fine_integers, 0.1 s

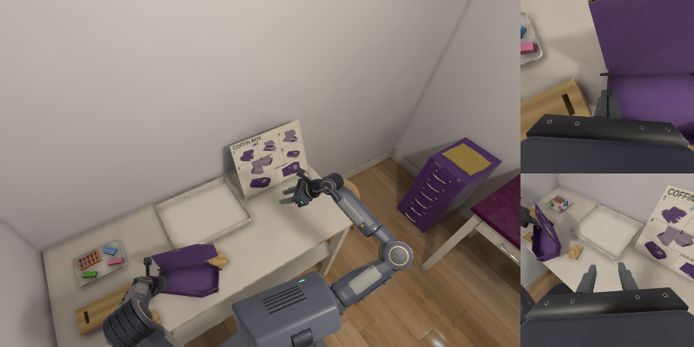R 471 -341 325, 54 48 -69, 67 -74 0, 40. L 505 221 86, 44 -23 -87, -47 -88 -1, 1. Base. Camera -94 131 1319, 55 -34 -76, -50 -87 3
47129,-34123,32498,-24787,-9508,-10614,4000,50457,22066,8563,28399,-7206,7590,114,0,0,0

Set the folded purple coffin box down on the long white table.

47141,-34117,32493,-24790,-9506,-10613,4000,49905,21844,4800,28278,-7201,7572,40,0,2,0
